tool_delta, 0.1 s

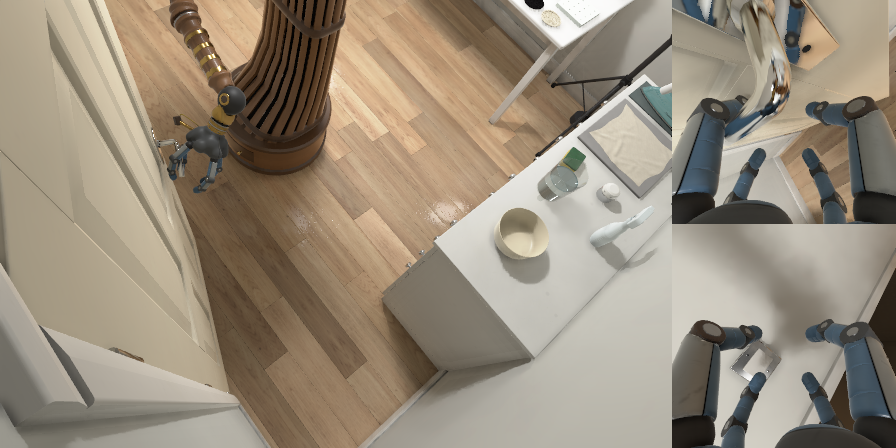R -684 1078 929, -64 58 -51, 63 0 -78, 90, tips 0 -55 179, 54 0 178, 0 54 178, -54 0 178. L -255 1307 661, -45 68 -59, -57 29 77, 90, tips 0 55 179, 53 1 179, 0 -55 179, -55 0 179. Camera 2245, 15 92 37, 99 -16 0

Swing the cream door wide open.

R500500500500500500499t500500499i500500500m500500500r500500500 L466471467510499509500t500500500i501500500m500500501r500500501
